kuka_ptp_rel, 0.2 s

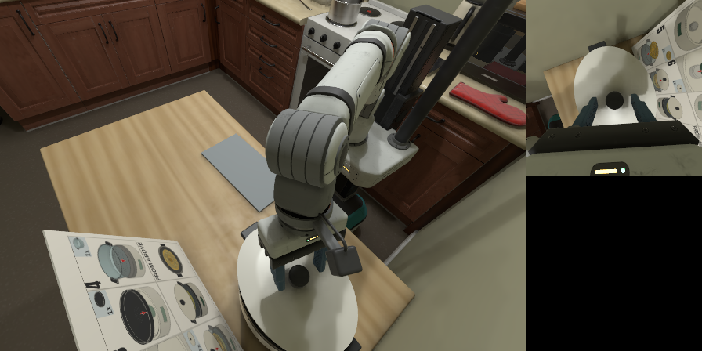R joints -25 41 48 15 80 125, 674 346 1106, 6 31 -95, 98 -19 0, 61. Torso joints 427. Base. Camera 808 390 1499, -39 -47 -79, -82 57 7

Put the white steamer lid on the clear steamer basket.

PTP_REL {A1 0.02, A2 -1.50, A3 -1.63, A4 -0.11, A5 3.02, A6 0.77}
GRIP(101.2)
